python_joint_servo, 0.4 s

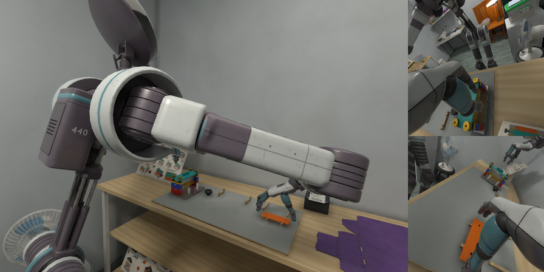R joints 85 53 -85 80 -63 67 95, 690 -293 53, 0 0 -100, -17 99 0, 119, tips 21 -24 146, 30 140 148, 6 140 149. L joints 112 58 -106 90 126 -90 -114, 611 353 201, 1 0 -100, 77 63 1, 12, tips 22 -35 153, 23 -81 155, 9 -54 92. Torso joints 512. Camera -242 -659 550, 73 67 -14, 68 -73 4
right.servo_j([1.491, 0.921, -1.483, 1.391, -1.101, 1.163, 1.656])
right.gripper.move(0.119)
right.move_thumb(0.021, -0.024, 0.146)
right.move_index(0.030, 0.140, 0.148)
right.move_middle(0.006, 0.140, 0.149)
left.servo_j([1.946, 1.018, -1.852, 1.570, 2.195, -1.574, -1.984])
left.gripper.move(0.012)
left.move_thumb(0.022, -0.035, 0.153)
left.move_index(0.023, -0.081, 0.155)
left.move_middle(0.009, -0.054, 0.092)
torso.move(0.512)

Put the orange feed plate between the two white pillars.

right.servo_j([1.478, 0.908, -1.509, 1.359, -1.081, 1.136, 1.625])
right.move_thumb(0.021, -0.024, 0.147)
right.move_middle(0.006, 0.139, 0.148)
left.servo_j([1.948, 1.019, -1.852, 1.572, 2.195, -1.574, -1.984])
left.move_thumb(0.022, -0.034, 0.153)
left.move_middle(0.009, -0.054, 0.093)
